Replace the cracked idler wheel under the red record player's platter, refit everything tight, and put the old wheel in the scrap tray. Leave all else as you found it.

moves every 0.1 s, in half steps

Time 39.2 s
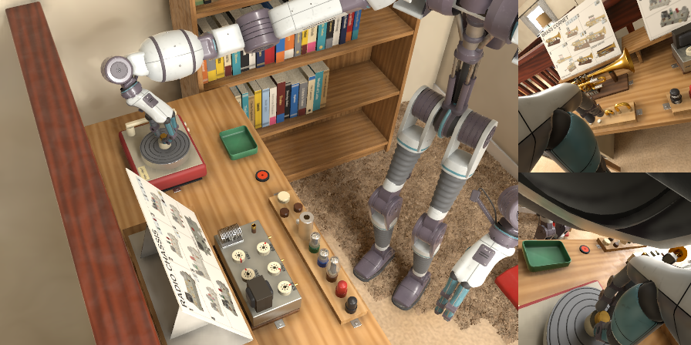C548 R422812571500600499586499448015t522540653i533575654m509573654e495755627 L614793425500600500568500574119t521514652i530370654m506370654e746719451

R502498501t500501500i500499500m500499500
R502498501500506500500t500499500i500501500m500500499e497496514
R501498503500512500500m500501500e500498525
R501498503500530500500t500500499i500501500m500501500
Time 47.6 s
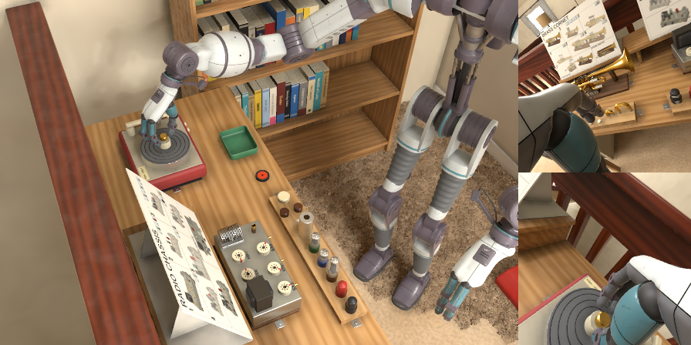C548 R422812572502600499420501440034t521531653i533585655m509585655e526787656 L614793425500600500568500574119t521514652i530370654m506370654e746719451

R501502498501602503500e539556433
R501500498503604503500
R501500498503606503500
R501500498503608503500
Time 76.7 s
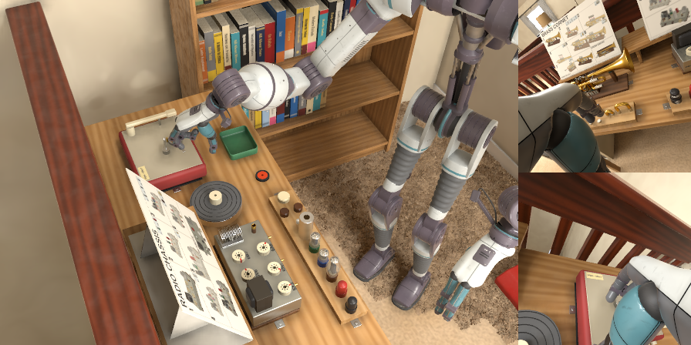C548 R448807554500600499401500514049t522506653i523597645m508554593e539803631 L614794425500600500568500574119t521514652i530370654m506370654e746719451

R471500549502538501500t500509498i503492488
R468500551502540501500t501510492i502491494
R469502549500540500500t502511484i501491498
R470500547500538500500t502510482i501494499
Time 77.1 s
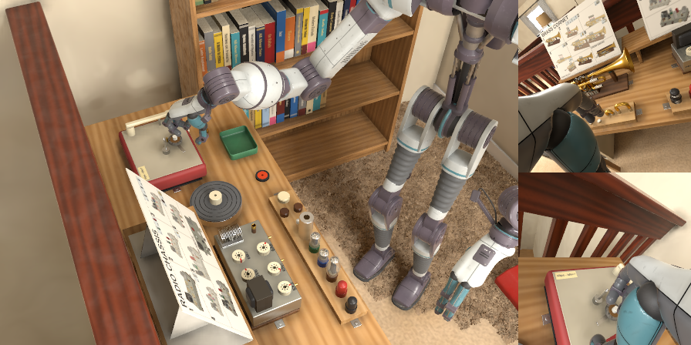C548 R442807563500600499407501538031t523519645i525586636m508554593e538802629 L614794425500600500568500574119t521514652i530370654m506370654e746719451

R471500547502538501500t501509488i501495499
R471500549502540501500t500509495
R469500549502540501500t500509499i500498500
R470502547502538501500e479488487
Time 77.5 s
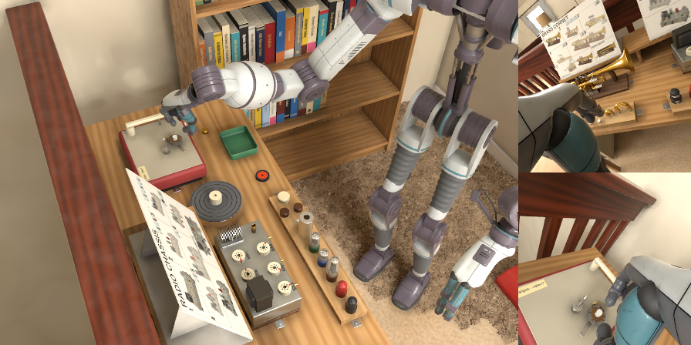C548 R435807575500600499424501565016t524532633i526582635m508554593e536801625 L614794425500600500568500574119t521514652i530370654m506370654e746719451

R471508547503538499500t500502500
R472518545502536501500t500501500
R478532533502530501500t500502500
R487546521502520501500t500500499i500497499m500500499
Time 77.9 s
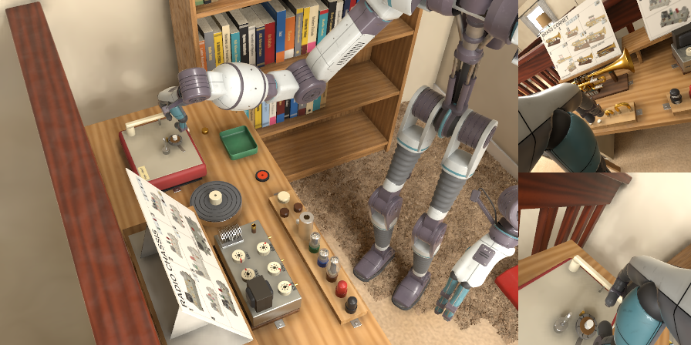C548 R430812583501600499441501581013t524535633i526582635m508554593e533800622 L614794425500600500568500574119t521514652i530370654m506370654e746719451

R495534509t501500500i500499500m501500500
Rt500501500i500499500
R501500498500500500500t500504499i500497499m500500497
Rt500501500i500501500m499500500
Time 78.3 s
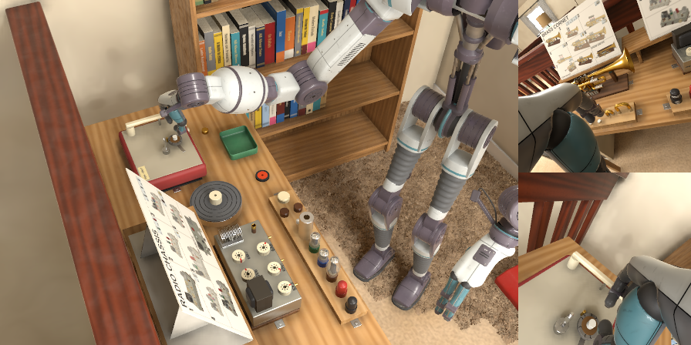C548 R430815583501600500443501582010t524536632i526579634m509554591e534800621 L614793425500600500568500574119t521514652i530370654m506370654e746719451

R500506500
R497528501m500500502
R497552501
R499560502
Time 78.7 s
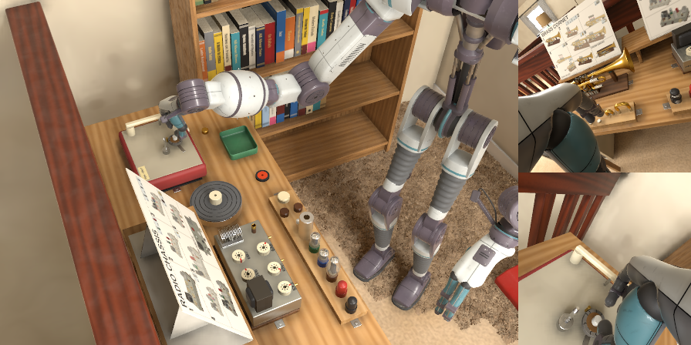C548 R430822584501600500443501582012t524536633i526581635m508554593e536802621 L614794425500600500568500574119t521514652i530370654m506370654e746719451

R500550500
R500538500
R500528500e506502506
R499516502
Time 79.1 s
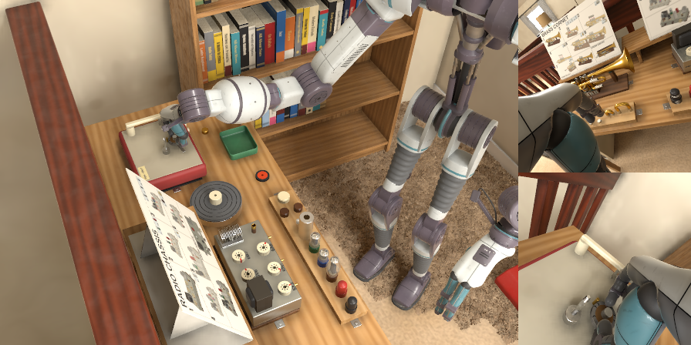C548 R430829584501600500443501582012t524536633i526581635m508554593e539803621 L614794424500600500568500574119t521514652i530370654m506370654e746719451

hold
Ri500500501
R500502500
hold
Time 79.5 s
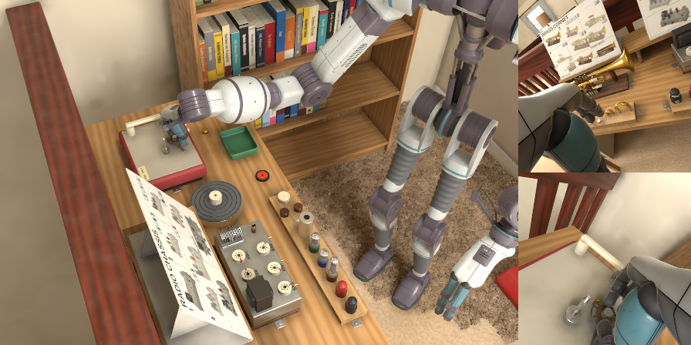C548 R430829584500600500443501582012t524535633i526581635m508554593e539803622 L614794425500600500568500574119t521514652i530370654m506370654e746719451

R500504500
R500506500i499501501
hold
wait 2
Rt500503501i500497501
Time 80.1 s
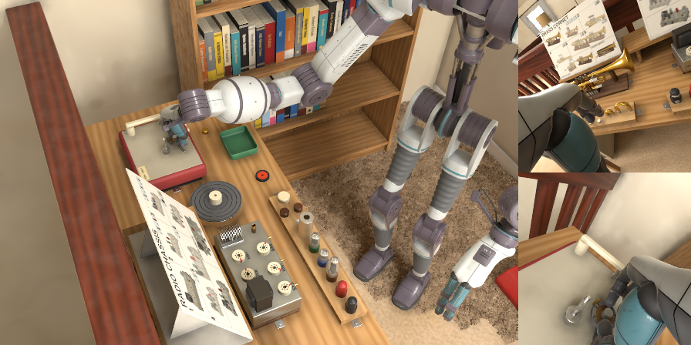C548 R429829584500600500443500582012t524535633i526581635m508554593e539803622 L614794425500600500568500574119t521514652i530370654m506370654e746719451

Rt500504500i501495500
Rt500504500
Rt500503500i501495500
Ri500496501
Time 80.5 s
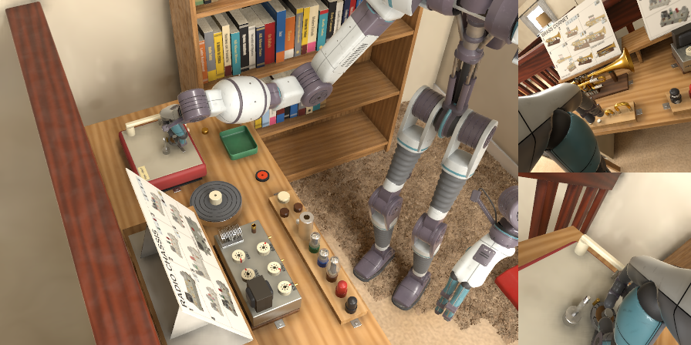C548 R429829584500600500443500582005t524540633i527575635m508554593e539803622 L614794425500600500568500574119t521514652i530370654m506370654e746719451

Rt500502500i500496501
Rt500503500i499501501
Rt500504500i500501500
Rt501503498i501496498m500500499
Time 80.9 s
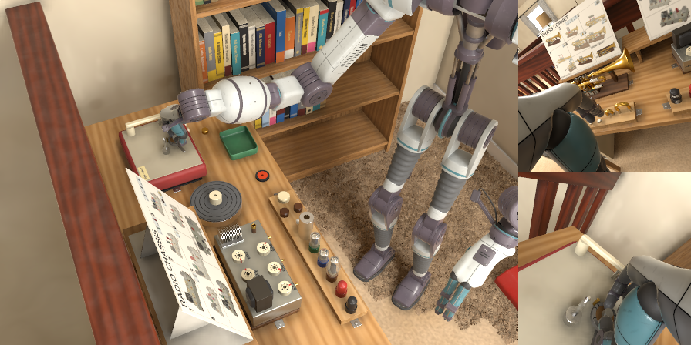C548 R429829584500600500443500582002t524542633i527575635m508554593e539803622 L614794425500600500568500574119t521514652i530370654m506370654e746719451

Rt501507496i502490496m500500496
Rt502511494i503486494
R501504498500500500500i502488495m500500496
R501504498t501511495i501488495m500500496
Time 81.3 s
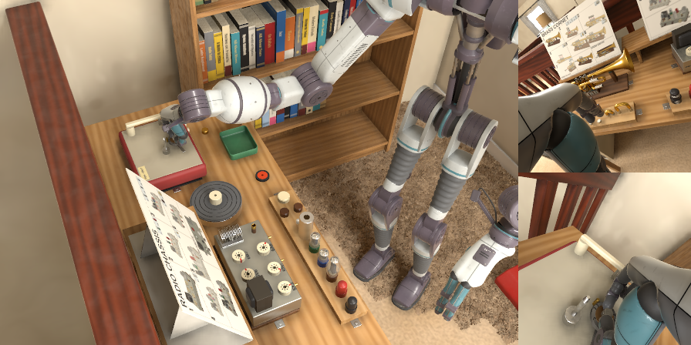C548 R429830584500600500443500582000t525543632i528573634m508554588e539803622 L614794425500600500568500574119t521514652i530370654m506370654e746719451

Rm500500496
Rm500500496
Rm500500496
hold
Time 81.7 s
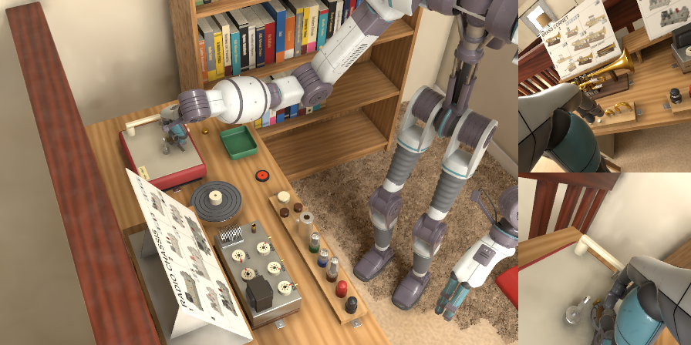C548 R429830584500600500443500582000t524543632i527573634m509554582e539803622 L614794425500600500568500574119t521514652i530370654m506370654e746719451

R503492499m500500496
R503468499
R501460498
R501474498i503487493m500501499
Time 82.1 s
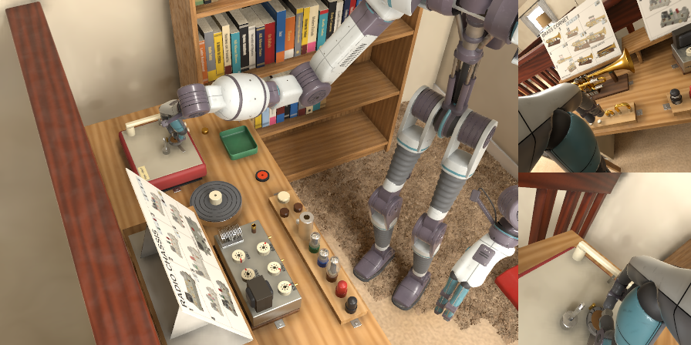C548 R429824584500600500443500582000t524543632i527572635m509555579e537802622 L614793424500600500568500574119t521514652i530370654m506370654e746719451

R502494501
hold
hold
hold
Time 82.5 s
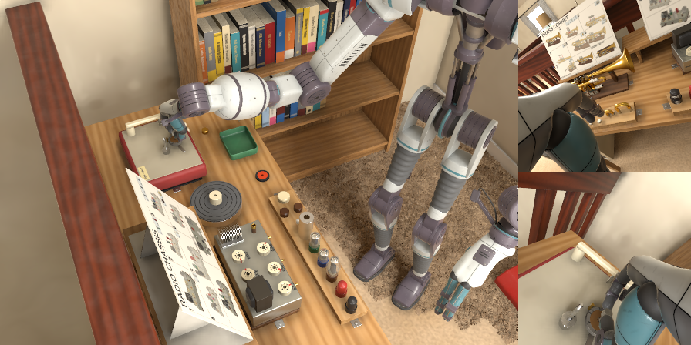C548 R429824584500600500443500582000t524543632i529572635m509555579e537802621 L614794425500600500568500574119t521514652i530370654m506370654e746719451

R511496480t502510496i501489494
R522492459t502509496i501490494
R537492434t502508497i501491495
R543502422i500491495e511506460
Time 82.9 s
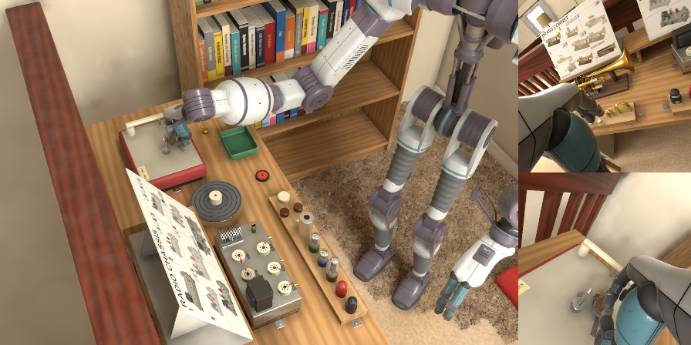C548 R435823574500600499443501582000t524543632i528572635m509555579e539803617 L614793425500600500568500574119t521514652i530370654m506370654e746719451

R542518425t501507497i500492496
R533532439
R518538464t501507497
R507538485
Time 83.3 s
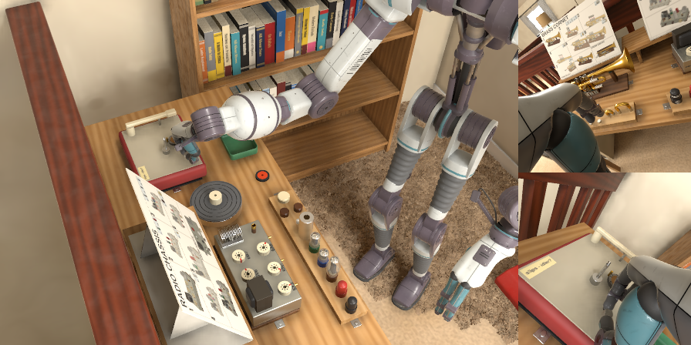C548 R441829563500600500443500582001t524542632i527572635m509555579e542805610 L614794424500600500568500574119t521514652i530370654m506370654e746719451

R500532500
R499524502t501506498
Ri501493497
R502506501
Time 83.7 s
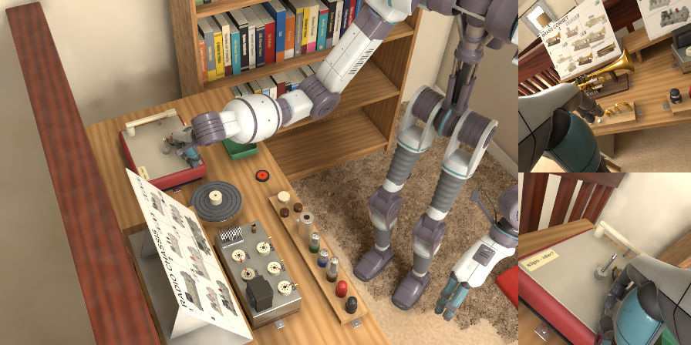C548 R441833563500600500443500582001t524542633i527572635m509555579e544806610 L614794425500600500568500574119t521514652i530370654m506370654e746719451

hold
hold
R500502500t501505498i501495497
Rt500502499i500498499
Rt500499500i500501500
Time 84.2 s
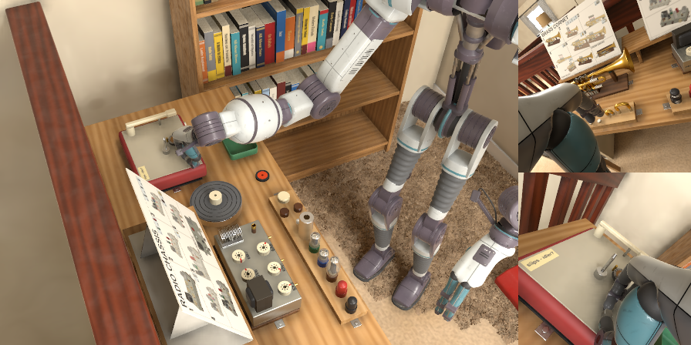C548 R441833563500600500443500582002t524541633i527572635m509555579e544806610 L614794425500600500568500574119t521514652i530370654m506370654e746719451

hold
Rt500499500i500501500
Ri499501501
Rt500497500i499504501
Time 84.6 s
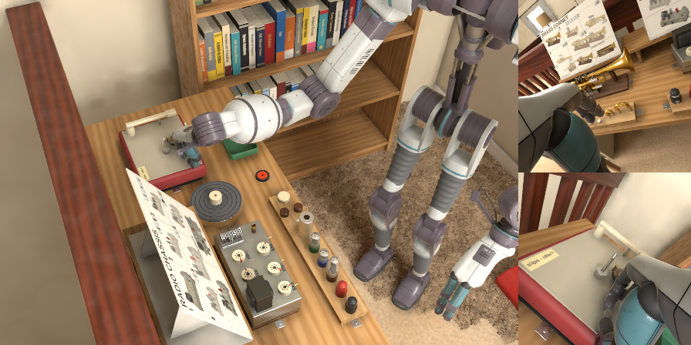C548 R441833563500600500443500582004t524540633i527573635m509555579e544806610 L614794425500600500568500574119t521514652i530370654m506370654e746719451

Rt501493501i499509500m500499504
Rt500489501i498514500m500499508
Ri498517500m500498509
Rt500488500i498518499m500500508
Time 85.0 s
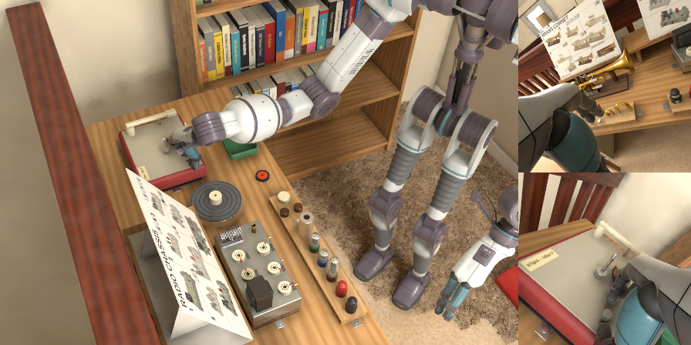C548 R441833564500600500443500582022t524530633i525590634m509553588e544806610 L614794425500600500568500574119t521514652i530370654m506370654e746719451

Rt498485506i497518504m500501506
Rt498486506i498513505
Rt499489506i498508505m500500502
R502508501t500491504i499504504
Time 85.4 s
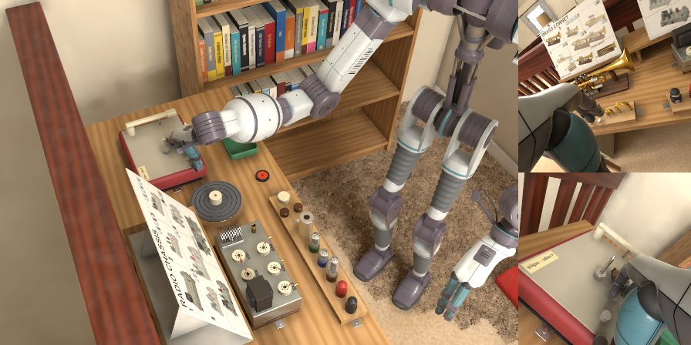C548 R441832563500600500443500582042t522516639i523602638m509554592e544805610 L614794425500600500568500574119t521514652i530370654m506370654e746719451

R500494500t499501501i499502504
R499476504i499500503
R489456520t501505499i500498502
R477442539t502504498i501494499
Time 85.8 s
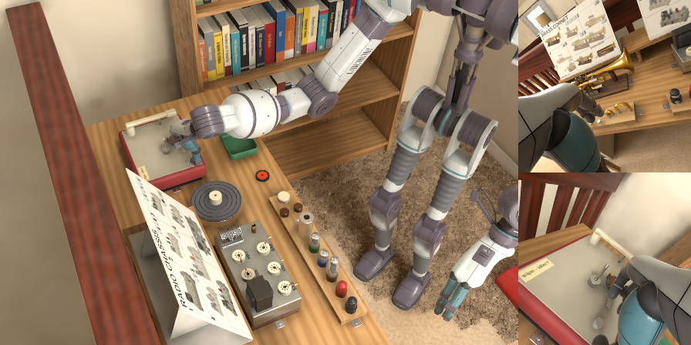C548 R439825566500600500443500582039t522519639i522602642m509554593e542805610 L614794424500600500568500574119t521514652i530370654m506370654e746719451

R463462566t502503498i501493498e471484541
R456488582
R456504580
R466508558
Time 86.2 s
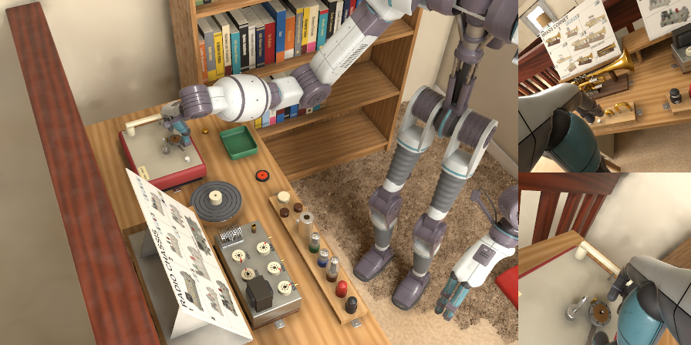C548 R432822580500600500443501582034t523521638i523596640m509554593e537802619 L614794425500600500568500574119t521514652i530370654m506370654e746719451

R484508530
R495502509
R500498500
hold
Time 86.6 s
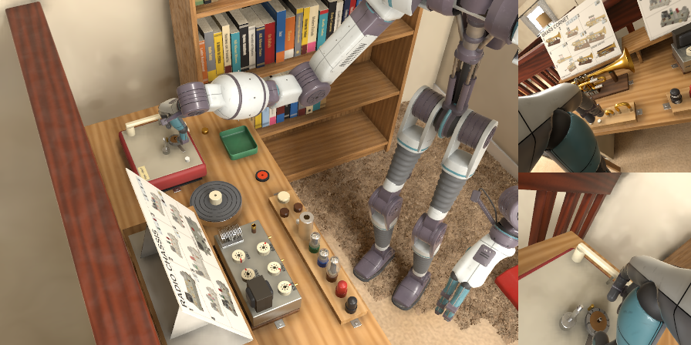C548 R429823583500600500443500582034t524521638i523596640m509554593e537802621 L614794424500600500568500574119t521514652i530370654m506370654e746719451

R500504500
R499518502
R501532503
R502536501
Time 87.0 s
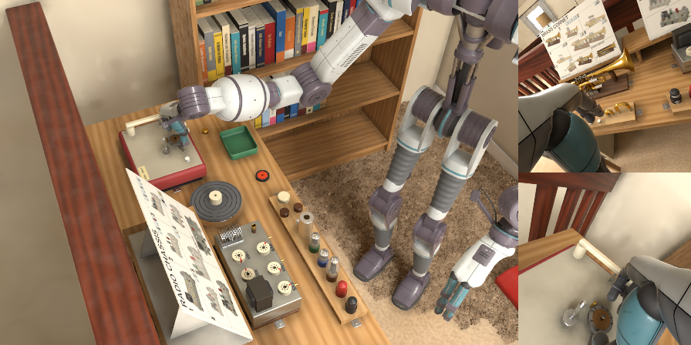C548 R429826584500600500443500582034t524521638i523596640m509554593e538803621 L614794425500600500568500574119t521514652i530370654m506370654e746719451

R500528500
R500516500
hold
hold
hold
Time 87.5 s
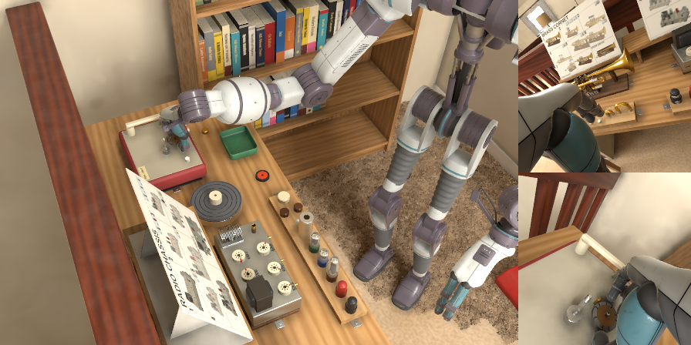C548 R429830584500600500443500582034t524521638i523596640m509554593e539803621 L614794425500600500568500574119t521514652i530370654m506370654e746719451

Rt500504495i501496495
Rt500505495i501495495
Ri501495497
Rt501503500i501496500
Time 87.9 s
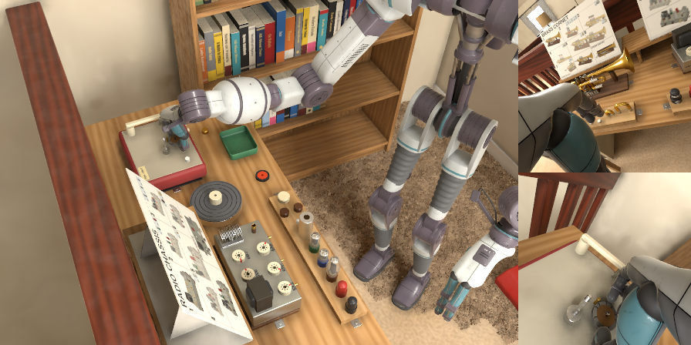C548 R429830584500600500443500582026t524526633i525590635m509554593e539803621 L614794424500600500568500574119t521514652i530370654m506370654e746719451

Ri501495500
Rt500502500i500495500
Rt500503500i500498500
Rt500504500i500500499
